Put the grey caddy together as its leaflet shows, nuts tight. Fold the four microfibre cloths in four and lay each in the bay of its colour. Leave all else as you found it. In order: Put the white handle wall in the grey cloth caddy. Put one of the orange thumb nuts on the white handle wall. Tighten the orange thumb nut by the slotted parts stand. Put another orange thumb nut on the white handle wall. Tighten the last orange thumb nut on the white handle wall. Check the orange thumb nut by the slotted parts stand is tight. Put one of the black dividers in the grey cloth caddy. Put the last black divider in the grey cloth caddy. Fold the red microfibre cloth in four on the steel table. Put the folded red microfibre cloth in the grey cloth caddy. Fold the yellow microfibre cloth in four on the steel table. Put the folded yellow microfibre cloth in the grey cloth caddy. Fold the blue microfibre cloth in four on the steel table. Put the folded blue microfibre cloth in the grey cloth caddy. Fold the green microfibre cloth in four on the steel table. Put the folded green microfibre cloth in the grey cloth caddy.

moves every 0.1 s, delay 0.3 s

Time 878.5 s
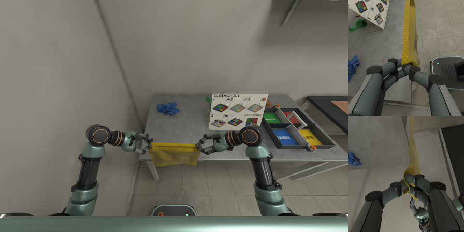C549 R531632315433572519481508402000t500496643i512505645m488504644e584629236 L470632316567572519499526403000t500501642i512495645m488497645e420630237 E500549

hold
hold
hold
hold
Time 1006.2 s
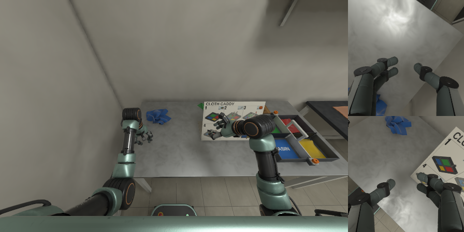C549 R551625335469580552574486566041t500470646i512529647m488529647e583628245 L455663339509599492414504450030t500524645i512477646m488477646e449624268 E500549

R489480506502516510500 L512504521494493497500
R489481506502515509500 L512504519495493497500
R490484505502512508500 L510504516496494498500
R493488503502509506500 L507503511497495498500
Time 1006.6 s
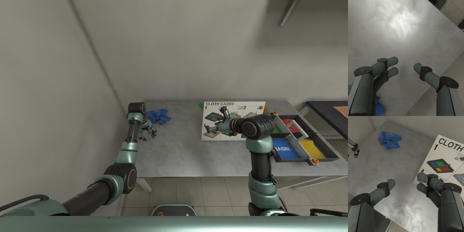C549 R547617338470573561588497547041t500470646i512529647m488529647e573631248 L460665348514598484419502441030t500524645i512477646m488477646e449617279 E500549

R497493500501505504500 L504500506
hold
L500499499500500500500
L500499498
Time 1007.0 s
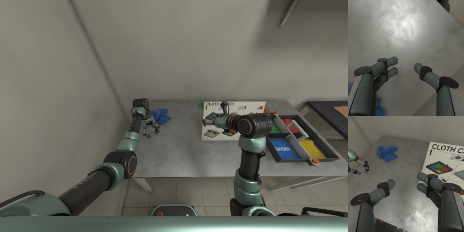C549 R544611340473569567594506532041t500470646i512529647m488529647e561631249 L465667354518596479424500435030t500524645i512477646m488477646e449612286 E500549

hold
hold
B505499500
R500499499 B514498500
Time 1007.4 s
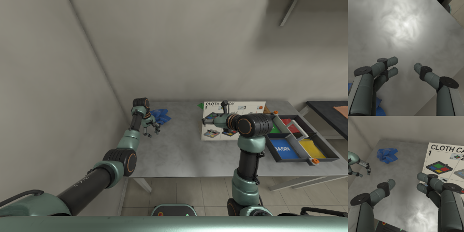C549 R544611340473569568595506532041t500470646i512529647m488529647e561631249 L465667354518596479424500435030t500524645i512477646m488477646e449611287 E500549

B525496501
B535495501
B544494501
B552493501
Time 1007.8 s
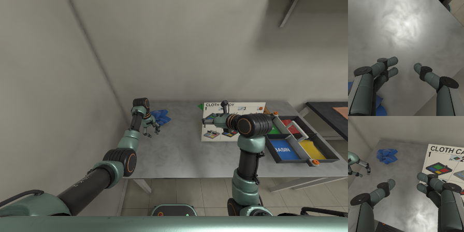C549 R544611342473568568595506532041t500470646i512529647m488529647e562631252 L465666355518596479424500435030t500524645i512477646m488477646e449611289 E500549

B558491502
B562490502
B565490502
B565491501
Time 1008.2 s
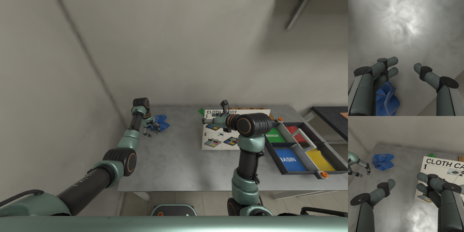C549 R544611341473569567595506532041t500470646i512529647m488529647e562631250 L465667354518596479424500435030t500524645i512477646m488477646e449611287 E500549

B562491501
B558492502
B554492502
B547493501
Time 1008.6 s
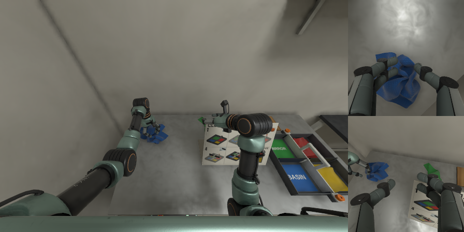C549 R544611340473569567595506532041t500470646i512529647m488529647e561631248 L465667354518596479424500435030t500524645i512477646m488477646e449611286 E500549

B539494501
B530496501
B520497501
hold
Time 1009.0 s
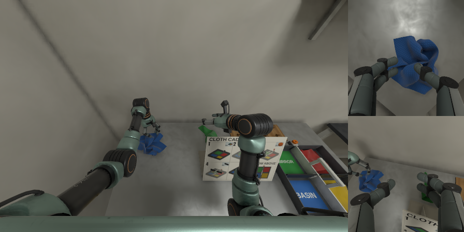C549 R544611340473569567595506532041t500470646i512529647m488529647e561631246 L465667353518596479424500435030t500524645i512477646m488477646e449612283 E500549

hold
hold
hold
hold
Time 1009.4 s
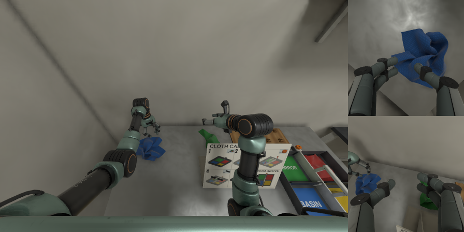C549 R544611340473569567595506532041t500470646i512529647m488529647e561631248 L465667353518596479424500435030t500524645i512477646m488477646e449612285 E500549

hold
hold
hold
hold
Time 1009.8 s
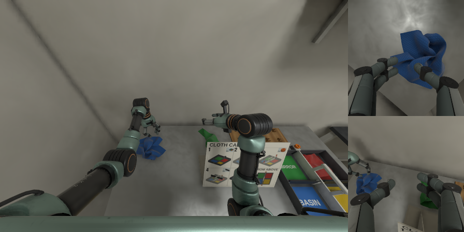C549 R544611341473569567595506532041t500470646i512529647m488529647e561631249 L465667354518596479424500435030t500524645i512477646m488477646e449611287 E500549

hold
hold
L500501500502504500500t500501500i500499500m500499500
L501503501504509500500
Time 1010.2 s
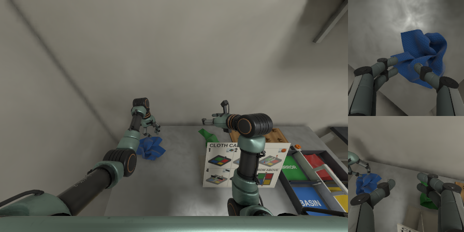C549 R544611340473569568595506532041t500470646i512529647m488529647e561631249 L465667354518596479424500435030t500524645i512477646m488477646e449612287 E500549

L501505500505514501500
L502506500506516501500
L502507501507517501500
L501507501507518501500
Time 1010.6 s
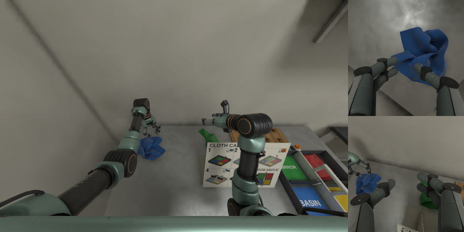C549 R544611341473569567595506532041t500470646i512529647m488529647e561631249 L465668354515597481417502444031t500525645i512476646m488477647e450612286 E500549

L501506501507518501500
L501506501507517500500
L501507501507517500500
L501507501507517501500
